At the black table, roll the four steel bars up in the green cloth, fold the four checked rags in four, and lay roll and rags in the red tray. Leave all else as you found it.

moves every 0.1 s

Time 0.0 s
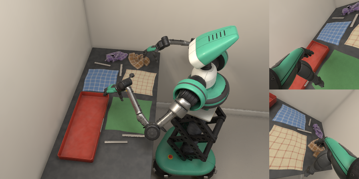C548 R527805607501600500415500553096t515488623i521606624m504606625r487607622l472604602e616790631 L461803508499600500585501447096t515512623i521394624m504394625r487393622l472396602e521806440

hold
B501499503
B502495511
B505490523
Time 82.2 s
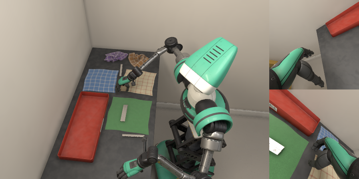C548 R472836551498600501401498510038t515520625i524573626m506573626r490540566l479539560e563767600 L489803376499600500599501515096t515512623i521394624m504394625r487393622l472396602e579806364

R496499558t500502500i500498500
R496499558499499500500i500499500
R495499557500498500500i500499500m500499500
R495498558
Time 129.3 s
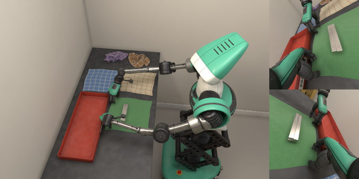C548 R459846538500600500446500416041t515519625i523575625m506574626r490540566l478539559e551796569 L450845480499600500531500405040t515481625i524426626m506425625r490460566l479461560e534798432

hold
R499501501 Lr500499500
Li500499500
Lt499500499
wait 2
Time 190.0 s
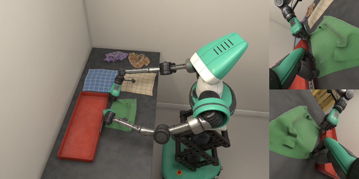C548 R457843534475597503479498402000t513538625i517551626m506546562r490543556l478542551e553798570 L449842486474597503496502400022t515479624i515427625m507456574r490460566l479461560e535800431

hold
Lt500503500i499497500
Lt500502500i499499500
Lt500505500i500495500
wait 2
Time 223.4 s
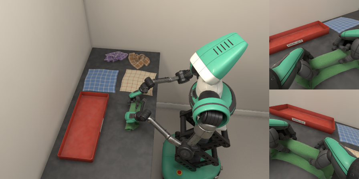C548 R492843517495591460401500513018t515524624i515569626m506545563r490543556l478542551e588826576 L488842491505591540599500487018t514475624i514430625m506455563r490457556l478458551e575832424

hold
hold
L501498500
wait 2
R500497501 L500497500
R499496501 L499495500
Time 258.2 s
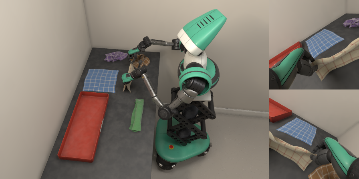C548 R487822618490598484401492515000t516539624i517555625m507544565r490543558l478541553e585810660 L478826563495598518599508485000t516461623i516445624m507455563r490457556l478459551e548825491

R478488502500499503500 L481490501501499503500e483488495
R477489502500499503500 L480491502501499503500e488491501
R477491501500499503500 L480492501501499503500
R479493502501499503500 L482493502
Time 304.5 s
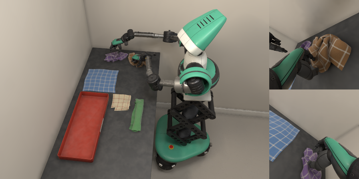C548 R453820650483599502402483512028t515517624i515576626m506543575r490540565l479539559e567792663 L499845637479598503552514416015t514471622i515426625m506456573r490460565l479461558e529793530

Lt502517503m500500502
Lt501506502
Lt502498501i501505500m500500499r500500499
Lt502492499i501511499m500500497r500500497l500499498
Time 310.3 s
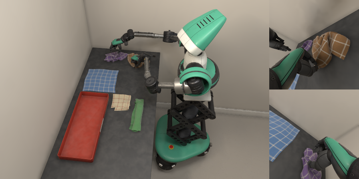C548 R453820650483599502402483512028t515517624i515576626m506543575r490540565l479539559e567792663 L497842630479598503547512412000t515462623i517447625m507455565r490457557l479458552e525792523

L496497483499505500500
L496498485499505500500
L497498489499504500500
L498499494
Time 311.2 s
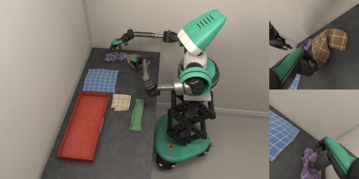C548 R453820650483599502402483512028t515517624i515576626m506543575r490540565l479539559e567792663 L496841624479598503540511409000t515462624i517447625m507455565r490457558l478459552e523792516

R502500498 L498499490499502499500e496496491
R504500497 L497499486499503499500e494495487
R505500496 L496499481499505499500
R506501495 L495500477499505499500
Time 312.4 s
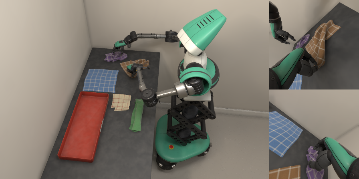C548 R459821645483599502402483512028t515517624i515576626m506543575r490540565l479539559e571793665 L490840597482598502520506402000t515462624i517447625m507455565r490457558l478459552e518788491

R509503491498500500500 L492499476499506499500e500493480
R510504490497500499500i500501500 L492500476499506499500
R510504489497500499500 L490499476499506499500
R511505487496500498500 L490501475499506499500
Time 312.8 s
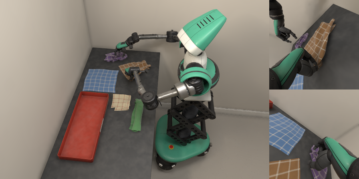C548 R463822641484599499402484513029t515517624i515577626m506543575r490540565l479539559e574794666 L487840589483599502513505401000t515462624i517447625m507455565r490457558l478459552e519786483

R511505487496500498500 L489501475499506499500
R511505487496500498500t500499500 L489501476499506499500
R511505487496500499500 L489500476498505499500
R511505487496500499500i500501500 L490500476498505499500
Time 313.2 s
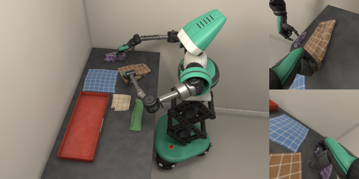C548 R468825635486599493402487514029t515516624i515577626m506543575r490540565l479539559e576795667 L482841578484599502505503400000t515462624i517447625m507455565r490457558l478459552e520785477

R512505487496499498500 L490500476499506499500
R512506487496499498500 L490500477499506499500
R511505488496500498500 L489500477499506499500
R510505488496500499500 L490500478499505499500e502496490
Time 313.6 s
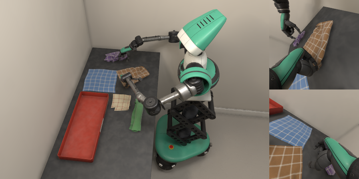C548 R472827630488598488402490514030t515516624i515578626m506543575r490540565l479539559e579796668 L478841569486599502496502400000t515462624i517447625m507455565r490457558l478459552e522785472

R509504490496500499500 L492500480499505499500
R508504491t500499500 L493500484499504500500
R505501494498500499500 L495500489
R503501496 L497500493499502500500
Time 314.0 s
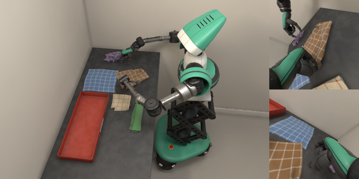C548 R475828626489598484401491514030t515516624i515578626m506543575r490540565l479539559e580796668 L475841563486599502492501400000t515462624i517447625m507455565r490457558l478459552e522784469

hold
hold
R501500500
L500500500
hold
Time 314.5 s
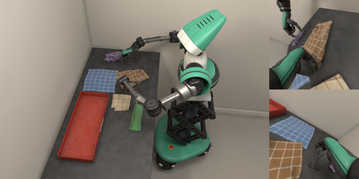C548 R475828626489598484401491514030t515515624i515578626m506543575r490540565l479539559e580796668 L475841562486599501491500400000t515462624i517447625m507455565r490457558l478459552e522784469

R500500500500499500500 L501500500500499500500
R499500498501497500500 L503500500501498500500
R499501496502494500500 L507500499501496500500
R498501493503491501500 L511500499501495500500
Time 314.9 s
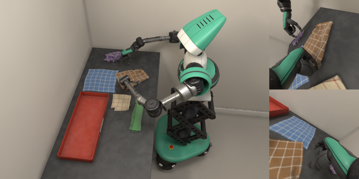C548 R475829625490598485401491509030t515515624i515578626m506543575r490540565l479539559e580796668 L477841562486599502494501400000t515462624i517447625m507455565r490457558l478459552e523784467

R498502491503488501500 L515499499501493500500
R497503488504485501500 L518499499501491499500
R497504487505483501500 L519499498502489499500
R496504487505483501500 L520500498502489500500t500494498i501508497
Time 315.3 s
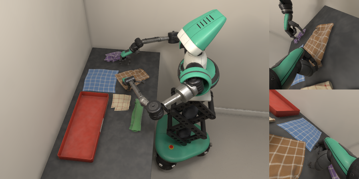C548 R474830621491599489401490487030t515515624i515578626m506543575r490540565l479539559e578797667 L483841562486599502507503400000t515462624i517447625m507455565r490457558l478459552e525784462

R496503488505483501500t500499500i500501500 L520500498502489500500t500493498i501509497m500500499r500500499l500499499
R497503487505483501500 L520500499501490500500t501492497i502510496
R497503487505482501500 L520499499501489500500t501490497i502512496m500500498r500500498
R497504487505483501500 L521500499501489499500t501488496i502513495
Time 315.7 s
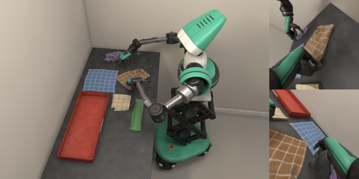C548 R472832616493600494407491463032t515515624i515579626m506543575r490540565l479539559e574797665 L492841561486599502522505403000t515463624i517447625m507455563r490457556l478458551e528784458

R497504487505483501500 L520500498501489499500i502514494e507501491
R497504487505483501500 L520500498501490500500t501487496e507503492
R497503488505484501500 L519500498501490500500t501489497i502512496e506504493
R497503489504486501500 L517501499501491500500t501491497i502510496r500499500e505506496
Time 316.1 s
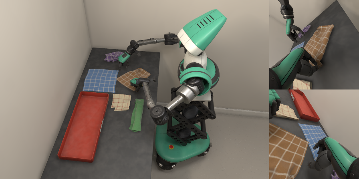C548 R471833611492600499418493443032t515515624i515579626m506543575r490540565l479539559e569797662 L499841560486599502536506407000t515463624i516447626m507455563r490457556l478458551e531786455

R498502491503489501500 L513499499501493500500t501489496i502512495
R499501495502492501500 L509499500501495500500t501490497i502511496
R500501497501495500500 L505500499t501495499i501507498
L502500500m500500501r500501501
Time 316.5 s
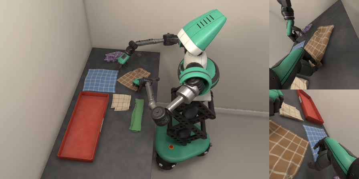C548 R470834609492600501425494434032t515515624i515579626m506543575r490540565l479539559e567798660 L502841560486599502541507409000t515463624i516447626m507455563r490457556l478458551e532787454

Ll501500501
Lt501494498m500500502
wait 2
R500501498 Lr499500501
R499503495500499499500
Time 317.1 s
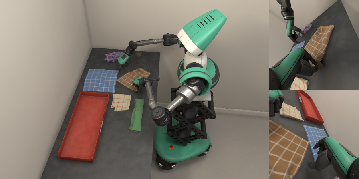C548 R470834609492600501425494434032t515515624i515579626m506543575r490540565l479539559e566798660 L502841560486599502541507409000t515463624i516447626m507455565r490458557l479458552e532787454

R497507490500498498500 Ll500501500
R495509486500497497500
R494511484501497496500
R494511483501497496500
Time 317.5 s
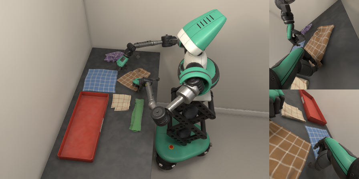C548 R469838604496600501427497432032t515515624i515579626m506543575r490540565l479539559e562799656 L502841560486599502541507409000t515463624i516447626m507455565r489458558l478459552e532787454

R494511483500497496500
R495511484500497497500
R496511487500497498500
R498512491500498498500
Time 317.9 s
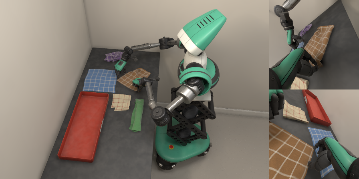C548 R467842598500600501429501429032t515515624i515579626m506543575r490540565l479539559e557801651 L502841560486599502541507409000t515463624i516447626m507455565r489458558l478459552e532787454

R499512496
R500511499
R500509500
R500505500
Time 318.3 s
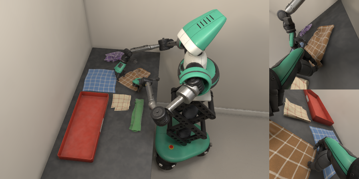C548 R466846597501600501430501428031t515515624i515578625m506543575r490540565l479539559e557802649 L502841560486599502541507409000t515463624i516447626m507455565r489458558l478459552e532787454

hold
Ri500501500
Ri500502500
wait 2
Rt500503500i500498500
Rt501507500i501493500m500500498r500500499l500500499
Rt501512499i501489499m500500497r500500497l501500497
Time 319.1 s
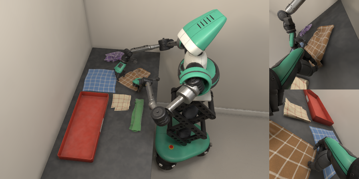C548 R466847596501600501430501428029t515516624i515577625m506543574r490540565l479539559e557802649 L502841560486599502541507409000t515463624i516447626m507455565r489458558l478459552e532787454

Rt501511499i501489499m500500497
Rt501511498i501490498m500500497r500500497l501501497
Rt500506499i500495499m500500497r499500497l501501497
Rt500503500i500498500r499500498l500500499
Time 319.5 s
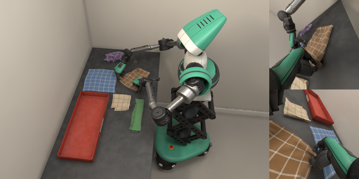C548 R467847597501600501430502428012t516527623i516565624m507543570r491540562l479539556e557802649 L502841560486599502541507409000t515463624i516447626m507455565r489458558l478459552e532787454

R500503500t499497501i499504501m500500501r500500502l500500502
Rt499496501i499506501m500499503r500500504l500500504
Rt500495501i499506501m500499504r500500504l500500504
Rt500500501i500501501m500501503r500500503
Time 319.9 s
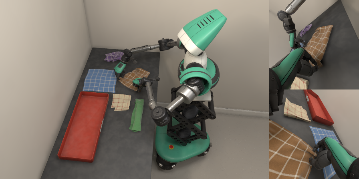C548 R466847596501600501430502428013t515527623i516567624m507543571r490540564l479539558e557802649 L502841560486599502541507409000t515463624i516447626m507455565r489458558l478459552e532787454

Rt500505500i500496500m500501500r500501500l500500499
Rt501510498i501491498m500500497r500500497l500500497
Ri501491498r500500497l501500497
Rt501508498i501493499m500500497r500500497l501501498
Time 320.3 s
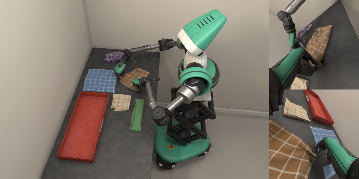C548 R467847597501600501430502428003t516534622i516560623m507543570r490540563l479539557e557802649 L502841560486599502541507409000t515463624i516447626m507455565r489458558l478459552e532787454

Rt500503500i500498500m500500497r500500497l501501498
Rt500507498i500493498m500500497l500500498
Rt500506499m500500497r500500497l500500498
Rt500509498i501492498m500500497l500500498
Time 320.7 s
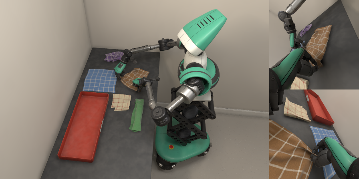C548 R467847597501600501430502428000t516539621i517555622m507543567r490540560l479540554e557802649 L502841560486599502541507409000t515463624i516447626m507455565r489458558l478459552e532787454

Rr500501497l500501498
Rt501513496i502488496m500501498l500501498
Rt501512496
Rt501510497i502490497r499501499l500501499
Rt500507498i501493498m500501499
Rt500504499i501496499r500502499
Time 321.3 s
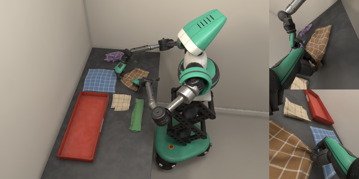C548 R466847597501600501430502428000t516540622i517555623m507545563r490542556l478542551e557802649 L502841560486599502541507409000t515463624i516447626m507455565r489458558l478459552e532787454

Rt500502500i500498500
Rt499500500i500500501m500500501r500501500
Ri500499500m500500502r500499502l501499502
Rt500506498i501494498
Rt500510497i501491497r500500501l500500501
Rm500500499r500501499l500501499
hold
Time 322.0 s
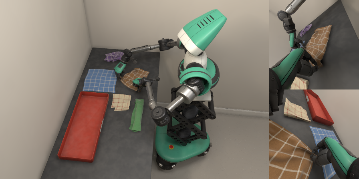C548 R466847596501600501430501428000t516539623i516554624m507545564r490543557l478542552e557802649 L502841560486599502541507409000t515463624i516447626m507455565r489458558l478459552e532787454

Rt501511497l500500499
Ri502491496m500500499r499500499
Rt501511496i502490496
R500502502 L499499500
R500501503500501500500 L498498500
R501497505500504500500 L495495499500501500500
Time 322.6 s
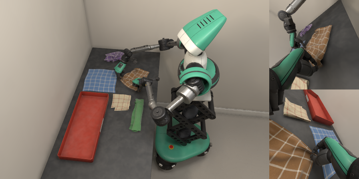C548 R466847597501600501430501429000t516540623i517555624m507545563r489543556l478542551e557802649 L502840560486599502541507409000t515463624i516447626m507455565r489458558l478459552e532787454

R501493508500506501500e505495509 L493491499500503500500
R501487511499508501500 L490487499499504500500
R502484512499509501500 L488484500499505501500
R503483513498510501500 L486481500499506501500
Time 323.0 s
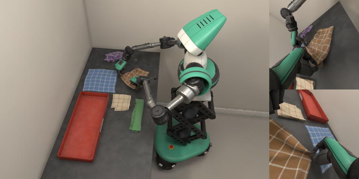C548 R467842601500600500422500437000t516540623i517555624m507545563r489543556l478542551e559800653 L498835560485599502536507407000t515463624i516447626m507455565r489458558l478459552e531784454

R502483514497511501500 L484479500499507502500
R501482514497511501500 L482478500499508503500
R502482514496512501500 L481477500499508503500
R502482514496512501500 L481476501499508503500
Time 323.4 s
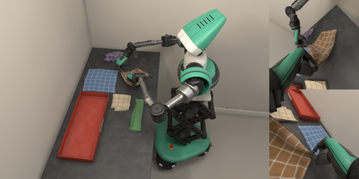C548 R468836606498600496414496449000t516540623i517555624m507545563r489543556l478542551e563798657 L491828560482598502526507404000t515463624i516447626m507455565r489458558l478459552e529779455

R502482514496512501500 L481476501499508504500
R502481514496511501500 L482476501499508504500
R502481513496511501500 L481475501499508504500
R502480512496511502500 L482475501499507504500
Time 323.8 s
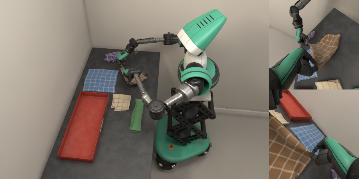C548 R468827612495599490407492465000t516540623i517555624m507545563r489543556l478542551e567797661 L483817560477597503514506401000t515463624i516447626m507455565r489458558l478459552e527775457

R501478510497512502500 L483474502499507504500e493487508
R501476508497511503500 L484473503499507504500
R501474507497510504500 L484472502498506505500
R502474506498510504500 L484472502498505505500
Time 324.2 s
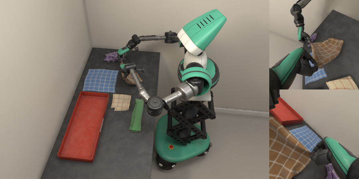C548 R468818615489598487403486480000t516540623i517555624m507545563r489543556l478542551e570795664 L476806561471596503505505400000t515463624i516447626m507455565r489458558l478459552e524771460

R502474506498510504500 L484470503499505505500
R501473506498511504500 L485471503499506505500
R501474506497510504500 L485471503499506505500
R501473505497510504500 L485471503498505505500
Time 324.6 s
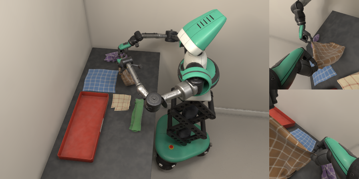C548 R469807617481597486402480495000t515540623i517555624m507545563r489543556l478542551e571793666 L470794563465594504496503400000t515463624i516447626m507455565r489458558l478459552e522767464

R501473506497510504500 L484471503498505505500
R501474505498510504500 L485472502498505505500
R501477505498509503500 L487475502499505505500e496487509
R501482504499507502500e498494502 L490480501499504504500t501492498i502510497r500500499
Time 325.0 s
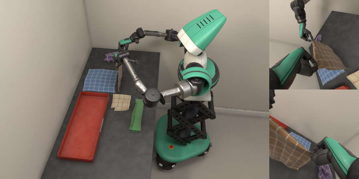C548 R469797619474596485403475509000t515540623i517555624m507545563r489543556l478542551e571791666 L464784564459591505489501401000t514463624i516446626m507455565r489458558l478459552e519763469

R501488503499505502500e499494502 L493487500t501491497i502511496m500500499l500499499
R501493502 L496492500500501501500t501490497i502512495r500499498
L499497501t501490497i501511496m500500498
R500499500500500500500 Lt502489496i502512495
